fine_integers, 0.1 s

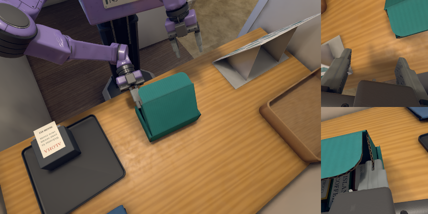R 482 -120 126, 94 -2 -34, -3 -100 -2, 2. L 416 107 251, 45 24 -86, -42 -79 -44, 70. Base. Camera 748 -216 713, -35 25 -90, 46 89 7
48218,-11989,12636,25678,-534,18025,179,41556,10728,25095,-26169,7437,-5286,7046,0,0,0

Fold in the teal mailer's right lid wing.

48240,-11990,12639,25684,-569,18049,0,43015,9227,27470,-25640,12192,-3239,7046,-2,2,0
